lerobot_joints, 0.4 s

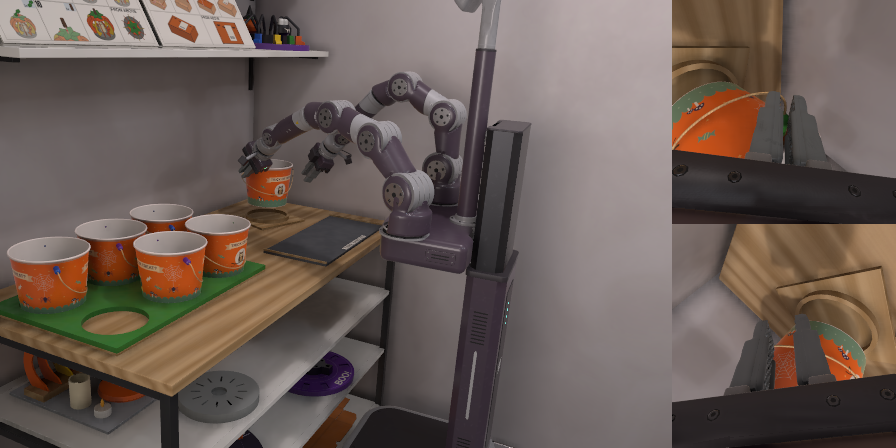R joints 8 1 50 84 -47 7 -14, 559 -280 157, 62 -17 -76, -57 58 -59, 22. L joints -22 43 21 52 13 16 -97, 697 -83 185, 67 -34 -66, 65 -17 74, 10. Torso joints 683. Base. Camera -344 1665 628, 36 -89 -29, -92 -39 6
{"right_j1.pos": 8.1, "right_j2.pos": 1.1, "right_j3.pos": 50.2, "right_j4.pos": 84.2, "right_j5.pos": -46.9, "right_j6.pos": 6.7, "right_j7.pos": -13.8, "right_grip.pos": 23, "left_j1.pos": -22.0, "left_j2.pos": 42.9, "left_j3.pos": 21.0, "left_j4.pos": 52.1, "left_j5.pos": 12.6, "left_j6.pos": 15.8, "left_j7.pos": -97.3, "left_grip.pos": 11, "t1.pos": 683.1, "forward.pos": 0.0, "left.pos": 0.0, "turn_left.pos": 0.0}

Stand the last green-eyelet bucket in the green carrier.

{"right_j1.pos": 8.3, "right_j2.pos": 12.3, "right_j3.pos": 34.8, "right_j4.pos": 95.0, "right_j5.pos": 6.2, "right_j6.pos": 9.8, "right_j7.pos": -29.8, "right_grip.pos": 23, "left_j1.pos": -20.3, "left_j2.pos": 33.8, "left_j3.pos": 22.1, "left_j4.pos": 52.1, "left_j5.pos": 6.9, "left_j6.pos": 23.5, "left_j7.pos": -90.8, "left_grip.pos": 0, "t1.pos": 688.0, "forward.pos": 0.0, "left.pos": 0.2, "turn_left.pos": 0.0}
